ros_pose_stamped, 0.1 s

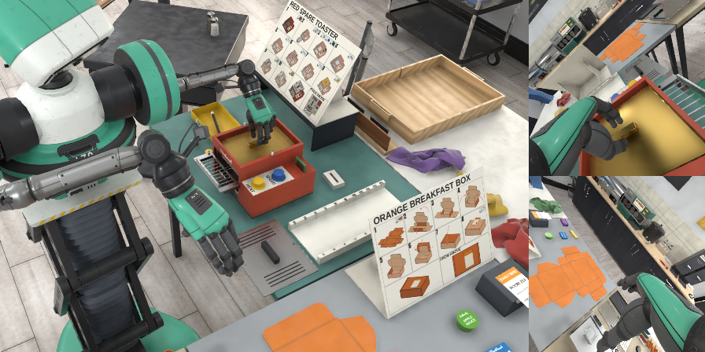R 482 87 521, 0 0 -100, 94 34 0, 96, tips 15 -12 123, 21 106 124, 4 106 125, -13 107 122, -28 104 102. L -70 594 175, 2 1 -100, -100 5 -2, 26, tips 15 -26 125, 23 -67 126, 7 -67 125, -10 -40 66, -21 -39 59. Base. Camera 1060 -255 1320, -58 45 -68, 58 81 4
right_pose: {position: {x: 0.4815, y: 0.0870, z: 0.5205}, orientation: {x: -0.576, y: -0.818, z: 0.000, w: 0.000}}
right_gripper: {position: 0.0960}
right_thumb: {thumb_x: 0.0150, thumb_y: -0.0120, thumb_z: 0.1231}
right_index: {index_x: 0.0211, index_y: 0.1056, index_z: 0.1242}
right_middle: {middle_x: 0.0040, middle_y: 0.1063, middle_z: 0.1253}
right_ring: {ring_x: -0.0125, ring_y: 0.1067, ring_z: 0.1216}
right_little: {little_x: -0.0281, little_y: 0.1044, little_z: 0.1022}
left_pose: {position: {x: -0.0697, y: 0.5936, z: 0.1753}, orientation: {x: -0.689, y: 0.725, z: -0.006, w: 0.011}}
left_gripper: {position: 0.0261}
left_thumb: {thumb_x: 0.0154, thumb_y: -0.0261, thumb_z: 0.1247}
left_index: {index_x: 0.0233, index_y: -0.0672, index_z: 0.1255}
left_middle: {middle_x: 0.0067, middle_y: -0.0673, middle_z: 0.1254}
left_ring: {ring_x: -0.0096, ring_y: -0.0402, ring_z: 0.0657}
left_little: {little_x: -0.0214, little_y: -0.0388, little_z: 0.0595}
base: {forward: 0.0000, left: 0.0000, turn_left: 0.000}

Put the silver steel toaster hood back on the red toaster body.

right_pose: {position: {x: 0.4816, y: 0.0867, z: 0.5205}, orientation: {x: -0.576, y: -0.818, z: 0.000, w: 0.000}}
left_pose: {position: {x: -0.0650, y: 0.5929, z: 0.1925}, orientation: {x: -0.692, y: 0.722, z: -0.007, w: 0.011}}
left_gripper: {position: 0.0269}
left_thumb: {thumb_x: 0.0152, thumb_y: -0.0256, thumb_z: 0.1248}
left_index: {index_x: 0.0233, index_y: -0.0682, index_z: 0.1255}
left_middle: {middle_x: 0.0067, middle_y: -0.0683, middle_z: 0.1254}
left_ring: {ring_x: -0.0097, ring_y: -0.0402, ring_z: 0.0653}
left_little: {little_x: -0.0207, little_y: -0.0395, little_z: 0.0596}
